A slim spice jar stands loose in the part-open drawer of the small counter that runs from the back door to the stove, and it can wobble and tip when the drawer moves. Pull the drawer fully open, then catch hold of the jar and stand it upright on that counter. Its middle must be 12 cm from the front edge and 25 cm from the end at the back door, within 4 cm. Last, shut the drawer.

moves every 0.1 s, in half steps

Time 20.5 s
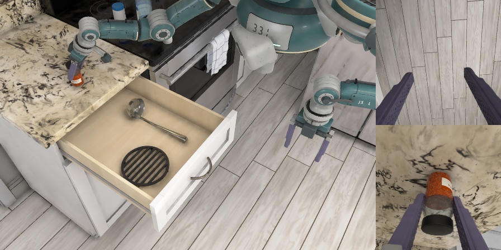C549 R393696487454587517465500406043e474650491 L576695395500600500582500443080e630631384

hold
hold
R500500500500500500523
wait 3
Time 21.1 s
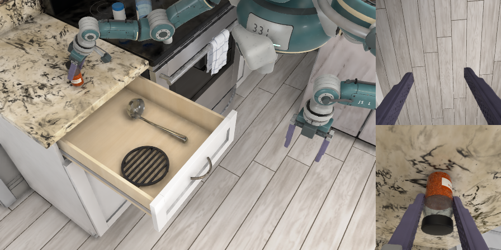C549 R393696487454587517465500406046e474650491 L576695395500600500582500443080e630631384

hold
hold
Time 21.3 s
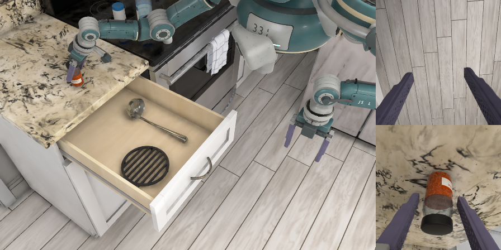C549 R393696487454587517466500406064e474650491 L576695395500600500582500443080e630631384

hold
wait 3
R504490499
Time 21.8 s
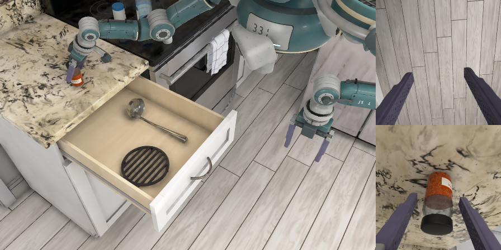C549 R393696487454587517465500406066e474650491 L576695395500600500582500443080e630631384

R511480494
R527464487
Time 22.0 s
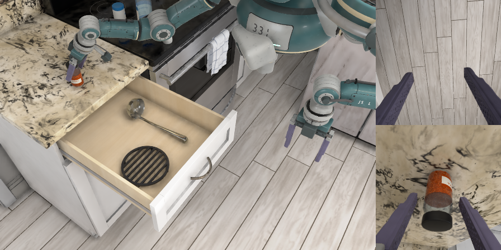C549 R394694487454587517466500406066e475651492 L576695395500600500582500443080e630631384

R543456479
R565464463496500501500
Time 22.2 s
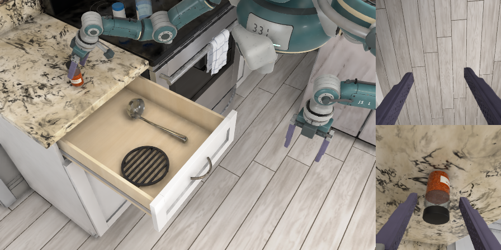C549 R398689485453587517466500406066e476653492 L576695395500600500582500443080e630631384

R576480451494502501500
R557496463e520524510
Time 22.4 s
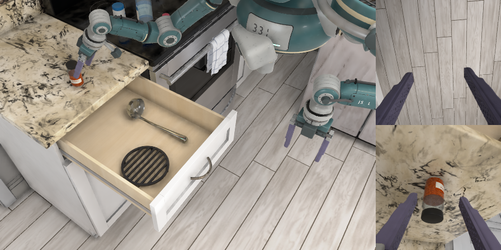C549 R405687480453587515465497406066e480658492 L576695395500600500582500443080e630631384

R524500483e497496532
Re482480545
